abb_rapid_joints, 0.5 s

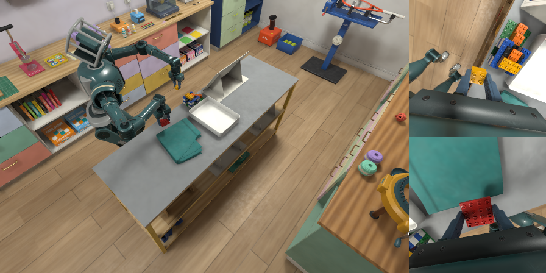R joints 103 80 -106 125 -90 86 -60, 350 -331 915, 1 1 -100, -96 -27 -1, 63. L joints 98 -4 -97 55 101 -89 97, 527 -60 962, -1 0 -100, 62 -78 0, 30. Torso joints 357. Base. Camera 249 -1402 2114, 21 57 -80, 94 -34 1
T_ROB_R: MoveAbsJ [102.9,79.8,-105.8,125.4,-89.9,85.6,-60.3], vmax, fine, tool0;
T_ROB_R: g_MoveTo 62.7;
T_ROB_L: MoveAbsJ [98.0,-4.3,-96.5,54.7,101.1,-88.9,96.7], vmax, fine, tool0;
T_ROB_L: g_MoveTo 30.4;
Set_torso [357.4];
Set_base [0.0,0.0,0.0];

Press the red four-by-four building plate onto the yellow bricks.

T_ROB_R: MoveAbsJ [102.9,62.5,-108.1,120.3,-87.9,80.6,-64.8], vmax, fine, tool0;
T_ROB_R: g_MoveTo 54.4;
T_ROB_L: MoveAbsJ [98.1,-4.3,-96.5,54.7,101.2,-89.0,96.8], vmax, fine, tool0;
T_ROB_L: g_MoveTo 21.7;
Set_torso [356.2];
Set_base [0.2,0.1,0.0];
